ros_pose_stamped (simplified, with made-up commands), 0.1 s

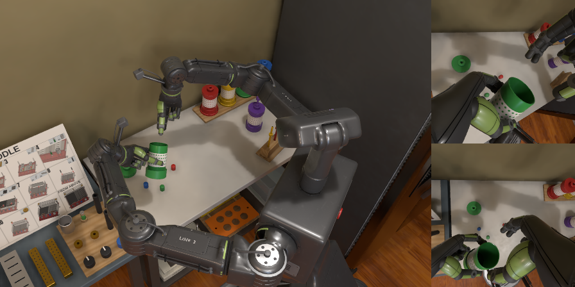R 535 -80 1128, -19 58 -79, 44 -68 -59, 76, tips 15 1 124, 24 92 126, 6 92 125, -10 40 66, -21 39 59. L 513 -16 1047, -77 -42 -48, -64 52 56, 51, tips 15 -14 125, 25 -80 125, 7 -81 125, -10 -43 56, -22 -42 51. Base. Camera -28 694 2148, 28 -60 -75, -88 -48 5
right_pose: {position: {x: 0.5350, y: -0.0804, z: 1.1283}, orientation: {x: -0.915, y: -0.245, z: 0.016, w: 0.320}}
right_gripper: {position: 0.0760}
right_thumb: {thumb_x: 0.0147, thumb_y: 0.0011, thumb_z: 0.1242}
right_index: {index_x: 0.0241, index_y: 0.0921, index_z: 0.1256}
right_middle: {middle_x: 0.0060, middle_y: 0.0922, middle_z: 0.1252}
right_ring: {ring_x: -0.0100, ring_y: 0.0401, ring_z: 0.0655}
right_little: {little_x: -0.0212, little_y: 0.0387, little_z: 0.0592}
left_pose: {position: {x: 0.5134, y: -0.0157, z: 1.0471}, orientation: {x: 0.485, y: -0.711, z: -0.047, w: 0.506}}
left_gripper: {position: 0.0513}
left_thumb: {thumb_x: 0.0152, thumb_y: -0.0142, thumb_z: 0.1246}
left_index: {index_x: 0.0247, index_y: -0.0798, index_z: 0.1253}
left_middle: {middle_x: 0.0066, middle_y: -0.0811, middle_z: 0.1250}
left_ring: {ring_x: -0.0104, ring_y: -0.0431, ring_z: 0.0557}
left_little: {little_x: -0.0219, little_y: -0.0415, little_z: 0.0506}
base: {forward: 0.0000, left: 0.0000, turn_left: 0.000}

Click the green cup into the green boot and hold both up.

right_pose: {position: {x: 0.5393, y: -0.0797, z: 1.1231}, orientation: {x: -0.912, y: -0.258, z: 0.015, w: 0.319}}
right_gripper: {position: 0.0782}
right_thumb: {thumb_x: 0.0147, thumb_y: -0.0009, thumb_z: 0.1242}
right_index: {index_x: 0.0240, index_y: 0.0941, index_z: 0.1256}
right_middle: {middle_x: 0.0060, middle_y: 0.0942, middle_z: 0.1252}
right_ring: {ring_x: -0.0102, ring_y: 0.0400, ring_z: 0.0649}
right_little: {little_x: -0.0212, little_y: 0.0393, little_z: 0.0584}
left_pose: {position: {x: 0.5054, y: -0.0138, z: 1.0460}, orientation: {x: 0.498, y: -0.702, z: -0.039, w: 0.507}}
left_gripper: {position: 0.0363}
left_thumb: {thumb_x: 0.0222, thumb_y: -0.0732, thumb_z: 0.0962}
left_index: {index_x: 0.0206, index_y: -0.0466, index_z: 0.1162}
left_middle: {middle_x: 0.0052, middle_y: -0.0487, middle_z: 0.1136}
left_ring: {ring_x: -0.0101, ring_y: -0.0426, ring_z: 0.0558}
left_little: {little_x: -0.0214, little_y: -0.0415, little_z: 0.0506}
